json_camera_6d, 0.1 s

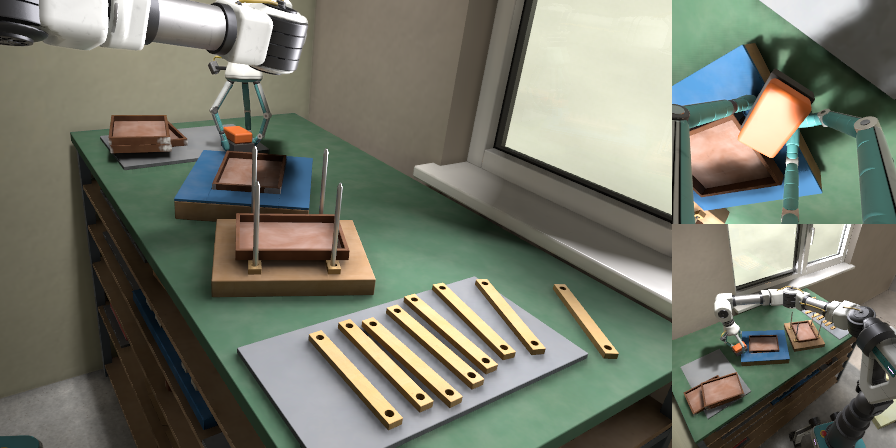R -211 -180 1309, -4 96 27, 81 -13 57, 36, tips 0 -42 198, 6 15 194, -3 15 194. Base. Camera 1290, 8 -89 -44
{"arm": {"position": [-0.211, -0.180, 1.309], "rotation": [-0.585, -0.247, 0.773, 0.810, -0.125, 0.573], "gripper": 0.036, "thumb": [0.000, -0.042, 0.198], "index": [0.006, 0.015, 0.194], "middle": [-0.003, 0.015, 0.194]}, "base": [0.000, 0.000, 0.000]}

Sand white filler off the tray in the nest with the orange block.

{"arm": {"position": [-0.225, -0.180, 1.303], "rotation": [-0.587, -0.245, 0.771, 0.808, -0.128, 0.574], "gripper": 0.021, "thumb": [-0.001, -0.005, 0.189], "index": [0.003, -0.005, 0.189], "middle": [0.002, -0.009, 0.188]}, "base": [0.000, 0.000, 0.000]}
